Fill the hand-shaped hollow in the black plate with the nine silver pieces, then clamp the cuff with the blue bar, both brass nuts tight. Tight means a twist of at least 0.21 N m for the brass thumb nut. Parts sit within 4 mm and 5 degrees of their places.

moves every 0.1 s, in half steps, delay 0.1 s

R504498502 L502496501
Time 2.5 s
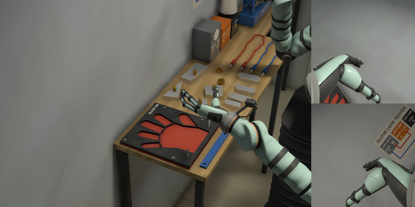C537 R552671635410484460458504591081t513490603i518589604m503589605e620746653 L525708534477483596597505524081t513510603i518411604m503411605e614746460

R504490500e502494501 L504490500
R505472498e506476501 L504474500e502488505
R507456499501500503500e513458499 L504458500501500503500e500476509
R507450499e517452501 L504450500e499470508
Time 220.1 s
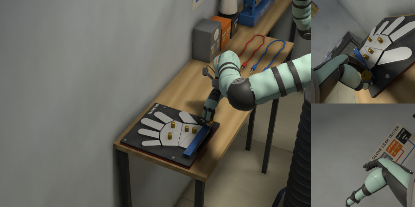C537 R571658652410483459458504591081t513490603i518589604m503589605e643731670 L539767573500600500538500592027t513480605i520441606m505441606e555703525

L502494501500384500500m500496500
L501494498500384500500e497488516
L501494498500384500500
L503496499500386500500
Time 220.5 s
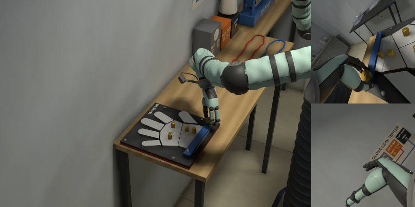C537 R570658652410483459458505591081t513490603i518589604m503589605e643731670 L539767574500600500453500588035t513484605i520437606m505436606e552696533

L503496499500386500500
L501498498502386501500m500501500
L501498498502384501500
L502498496503384499500
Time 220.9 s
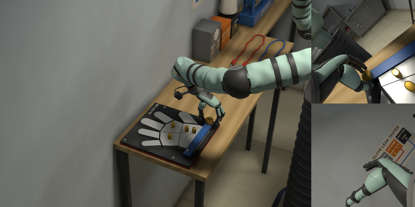C537 R571658652410483459458505591081t513490603i518589604m503589605e643731670 L539767574500600499402500521035t513484605i520437606m505436606e553696526

L502496496503386499500e517494413
L503496499502386501500
L503498499502384501500
L503496499502384501500
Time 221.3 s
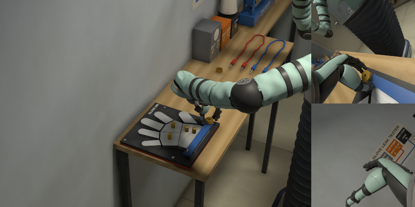C537 R570658652410483459458504591081t513490603i518589604m503589605e643731670 L539767574500600499422500438035t513484605i520437606m505437606e556694507

L503496499502396501500e523464440
L503496499501416503500
L504498500501432503500
L504498500502438501500e498460495
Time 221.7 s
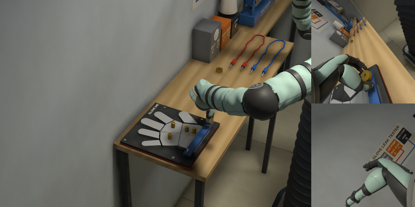C537 R571658652410483459458504591081t513490603i518589604m503589605e643731670 L538767573501600499488499401035t513484605i520437606m505437606e561687494

L506496501502440501500e503484493
L507496503502440501500e520532476
L505496502502440501500e528562471
L503496499502436501500e530574476
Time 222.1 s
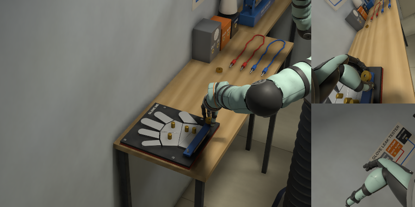C537 R570658652410483459458505591081t513490603i518589604m503589605e643731670 L539767574501600500533499406035t513484605i520437606m505437606e563685491

L501498498499416502500
L500498500499400502500t500497500i500503500m500503500
L499494502500430504500t500494500i500506500m500506500
Li500506500m500506500
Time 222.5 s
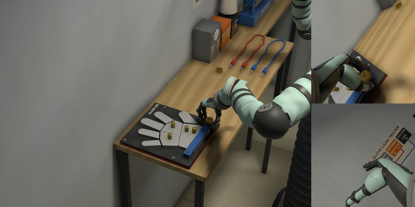C537 R570658652410483459458504591081t513490603i518589604m503589605e643732670 L539767573501600501581499442034t513484605i520438606m505438606e568701489

L503498499497498501500t499495500i500506500m500506500
L503498499498506499500t499500500i500506500m500506500
L503496499500512500500m500501499
L503498499500520500500t500494498i499503499m500503498
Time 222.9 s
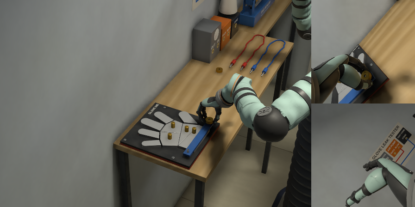C537 R571658652410483459458504591081t513490603i518589604m503589605e643732670 L539767573500600500586500449023t513480605i521444606m505444606e568703490

L504500500498554499500t501488497i498505498m500505497
L506498501498590499500t501485496i498507497m500508497
L504496500500594500500e475426506
L503496499503580499500t501488497
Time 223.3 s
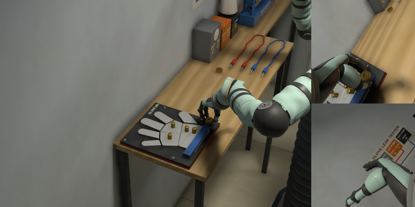C537 R570658652410483459458504591081t513490603i518589604m503589605e643732670 L539767573501600499559499420021t512478604i520445605m505444605e567695488

L501496498503572499500
L498496499500574500500e489506519
L500496500500584500500
L503496499501594498500
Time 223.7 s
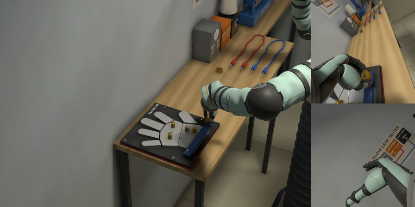C537 R571658652410483460458505591081t513490603i518589604m503589605e643731670 L538767573500600499505499400021t514478604i520445605m505445605e563687491

L502496501501604498500
L502496501501610498500
L504496502501614498500
L504496502500614500500
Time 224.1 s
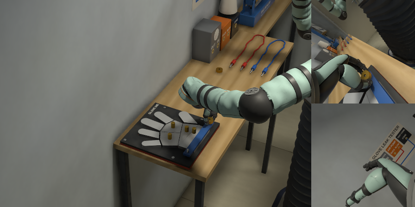C537 R570658652410484460458505591081t513490603i518589604m503589605e643731670 L539767573500600500435500424021t514478604i520445605m505445605e559696502

L504496502499614502500
L504496502497614501500t498487497
L504494502497614501500
L504494502497614501500
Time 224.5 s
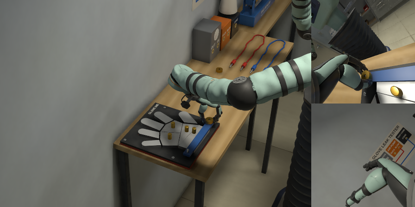C537 R570658652410484460458505591081t513490603i518589604m503589605e643731670 L539767573500600501400500500021t514478604i520445605m505445605e554699520

L504496502499614502500e492488558
L504496502499614502500
L504496502497614501500
L504496502497616501500
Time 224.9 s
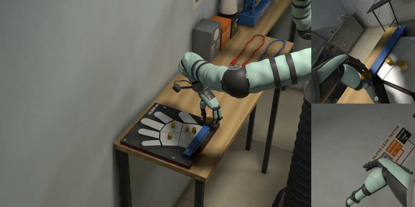C537 R570658652410483459458505591081t513490603i518589604m503589605e643731670 L539767573500600501434499575021t513478605i520445605m505445605e553697531

L504496502499614502500
L504496502500614500500e504510476
L504496502500614500500
L504496502499600502500
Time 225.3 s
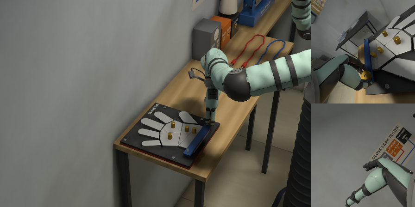C537 R570658652410483459458505591081t513490603i518589604m503589605e643731670 L538767573500600500515500599021t513478605i520445605m505445605e553700529

L504494502499556502500
L504496502499518502500
hold
hold
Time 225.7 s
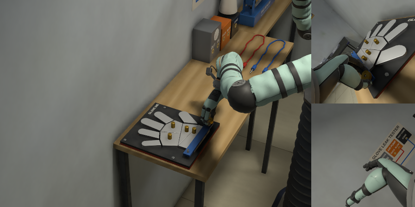C537 R570658652410484459458504591081t513490603i518589604m503589605e643731670 L538767573500600500558500582021t513478605i520445605m505445605e556704522

Lt499492498i500504499m500505498
Lt500498500i500501500m500501500
L503494499502502501500t500501500i500499500m500499500
L503492499t500502500i499499500m500499500
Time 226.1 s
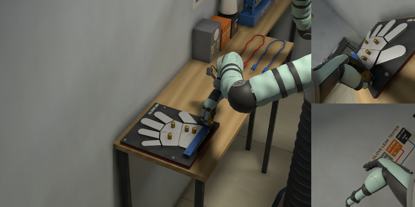C537 R570658652410483459458505591081t513490603i518589604m503589605e643731670 L539767573500600500558500582022t512478605i521444605m505444606e556704522

L504474502500498500500t500502500i500498500m500498500
L505456504502492501500t500499500i500501500m500501500
L507452519510470502500t500503500i500497500m500497500
L509456535517446506500t500507500i500492500m500492500
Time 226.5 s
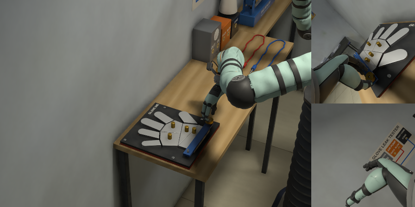C537 R571658652410483459458504591081t513490603i518589604m503589605e643731670 L539761574499600502554499584025t513480605i520443605m505443606e554700522

L513472545520434509500
L515486550519428511500
L515492550518428515500
L517492549516428518500
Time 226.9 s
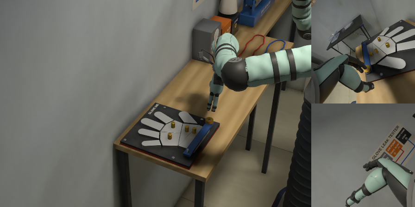C537 R570658652410483460458505591081t513490603i518589604m503589605e643731670 L541756585487598513506488599039t512486605i520435605m505435606e551692531

L517494549515428520500
L517494549513428519500
L515494549514428513500
L514494548516428507500
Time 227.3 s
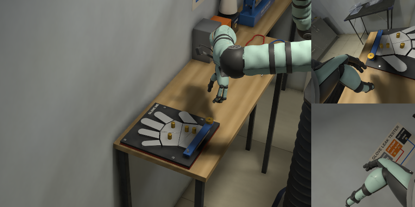C537 R571658652410483460458505591081t513490603i518589604m503589605e643731670 L544755596466594510456475586040t512487605i520434605m505434606e551689543

L512496547520430505500
L511494544523432504500
L513496545522432505500
L513496545521432507500e504514506
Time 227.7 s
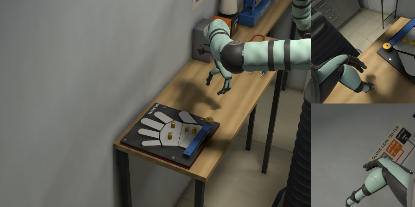C537 R571658652410483459458505591081t513490603i518589604m503589605e643731670 L546755606459591503420463547040t512487605i520434605m505434606e552689549

L513496545521432512500
L513496545518432513500
L513496545516432514500
L510496546517430512500
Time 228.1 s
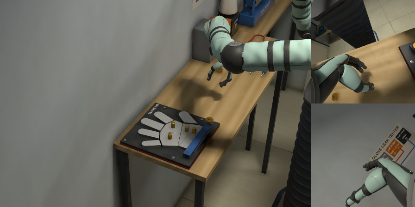C537 R571658652410483459458505591081t513490603i518589604m503589605e643732670 L548755616453588491412452496040t512487605i520434605m505434606e553690551

L509498548517430506500
L508498545520432500500
L508498545523432497500
L508498545523432497500
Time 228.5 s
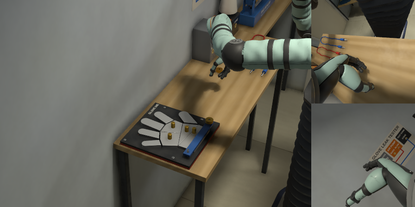C537 R571658652410483459458505591081t513490603i518589604m503589605e643732670 L550755626459588478430454446040t512487605i520434605m505434606e554691554

L509496544523432502500
L509496544524432506500
L511498544523432508500
L511500544521432507500
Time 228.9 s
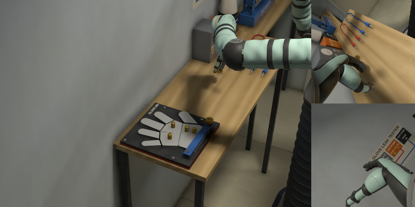C537 R571658652410483459458505591081t513490603i518589604m503589605e643732670 L552755637470592474469465412040t512487605i520434605m505434606e555691556

L510500546520430505500
L511500549520428500500
L508498550520428496500
L508498550523428493500
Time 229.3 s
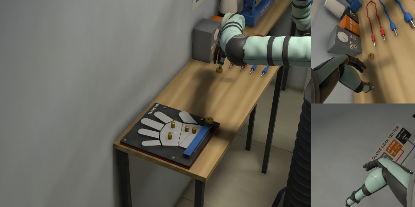C537 R571658652410483460458505591081t513490603i518589604m503589605e643732670 L554756647484595475520478405040t512487605i520434605m505434606e558692563

L510500551525428494500
L511502549526428496500
L510506546526430501500
L512514543525434503500
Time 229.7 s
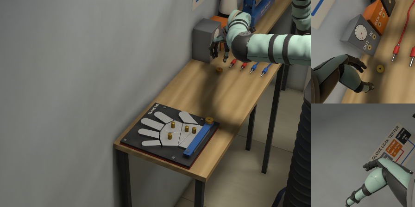C537 R571658652410483460458505591081t513490603i518589604m503589605e643732670 L556756659500599488568491427040t512487605i520434605m505434606e564695573

L510534531518452504500e543524541
L505550518511472505500
L502548505505488504500
L501536498
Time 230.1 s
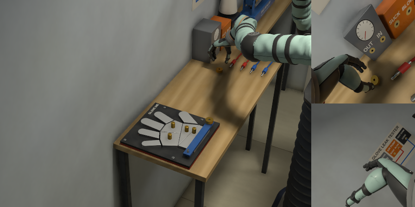C537 R571658652410483460458505591081t513490603i518589604m503589605e643732670 L558765666501600500587499451040t512487605i520434605m505434606e573700582

L502516496501500503500
hold
L502498496
hold
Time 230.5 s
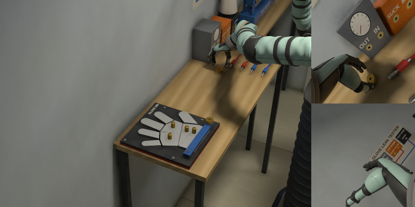C537 R571658652410483459458505591081t513490603i518589604m503589605e643732670 L558769666500600500587500451040t512487605i520434605m505434606e575703583

hold
hold
L502498496
L501498494
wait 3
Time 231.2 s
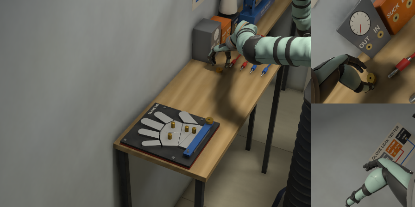C537 R571658652410483459458505591081t513490603i518589604m503589605e643732670 L558769666500600500587500451040t512487605i520434605m505434606e575703582

L501502498
L501508498
L502514496
L502516496
L501516498
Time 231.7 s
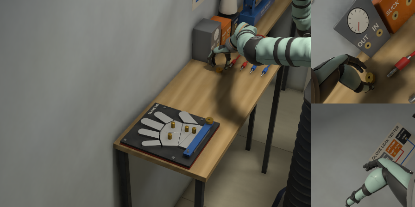C537 R571658652410483459458505591081t513490603i518589604m503589605e643732670 L558771666500600500587500451040t512487605i520434605m505434606e576704582

L501514498
L502508496
L503504497
hold
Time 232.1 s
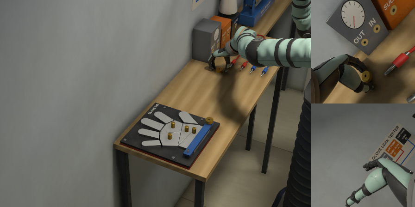C537 R571658652410483459458505591081t513490603i518589604m503589605e643732670 L558775666500600500587500451040t512487605i520434605m505434606e577706583

hold
Lt500495500i500503500m501503500
Lt500493500i500505500m501506500
Lt500493500i500505500
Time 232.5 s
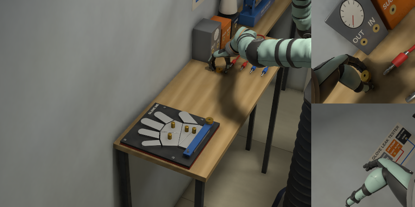C537 R571658652410483459458505591081t513490603i518589604m503589605e643732670 L558775666500600500587500451036t512485605i520436605m505436606e578706583

Lt500494500i500506500m500506500
Lt500495500i500506500m500506500
Lt500495500i500506500m500506500
Lt500499500i500506500m500501500
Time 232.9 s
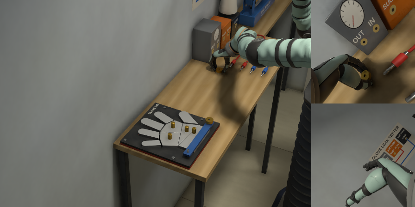C537 R571658652410483459458505591081t513490603i518589604m503589605e643732670 L558775666500600500587500451024t513479605i520443606m506442606e578706583

Lt500497499i499502500m500502499
L501496498t501491498i499503499m499505498
L501486498t501486496i499505498m499507497
L502472496t501488497i499504498m500506498
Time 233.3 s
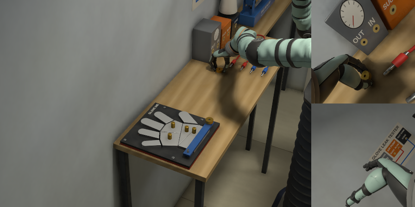C537 R571658652410483459458505591081t513490603i518589604m503589605e643732670 L558775666500600500587500451022t513479605i520445606m505443606e578706583

L502458496
L500450496
L501452498e486474498
L501462498e489476500
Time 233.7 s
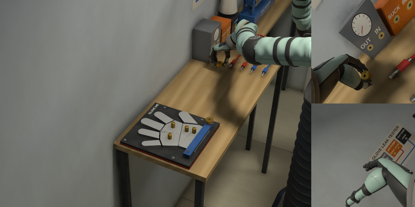C537 R571658652410483459458505591081t513490603i518589604m503589605e643732670 L558767666500600500587500451021t513478605i520444605m506443606e574703582

L501478498
L501490498
hold
hold
L500480489500498500500
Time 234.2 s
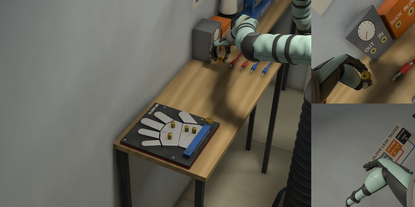C537 R571658652410483459458505591081t513490603i518589604m503589605e643732670 L558763666500600500587500451021t513478605i520444605m506443606e573700581

L495464476500494500500
L485468445500486500500
L474480412500476500500t500488497i500505499m499507498
L469490394501470498500t500486496i500506499m499507497e451496425
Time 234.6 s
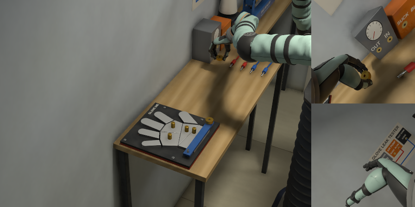C537 R571658653410483459458505591081t513490603i518589604m503589605e643731670 L556758660499600500590501456021t513478605i520444605m506443606e568698576

L467494389498468499500m499508497
L468498387498468499500
L467498389498468499500
L467498389498468499500
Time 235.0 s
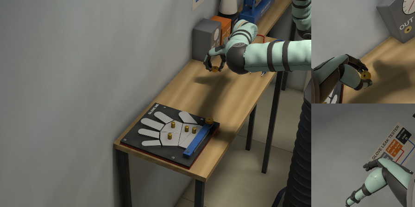C537 R571658652410483459458505591081t513490603i518589604m503589605e643731670 L549757637500600501597501478021t512477605i521445605m505443605e558698559

L467496389498470499500e478486422
L468498387498470499500
L468498387498468499500
L467498389498468499500
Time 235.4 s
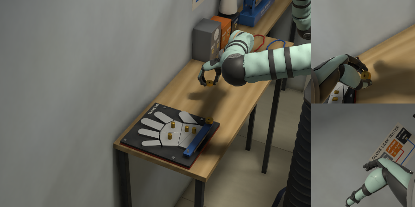C537 R571658652410483459458505591081t513490603i518589604m503589605e643731670 L541757613500600501600500500021t512477604i521445605m505443605e553695540

L467498389498468499500
L468498387498468499500
L467498389498468499500
L467496389497468501500
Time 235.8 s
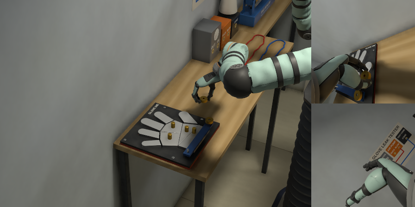C537 R571658652410483459458505591081t513490603i518589604m503589605e643731670 L534757588500600501597500524021t512477604i521445605m505443605e552692522

L469498389497468501500
L469498389498468499500
L468496391498468499500e519470438
L469496394498470499500e521470444
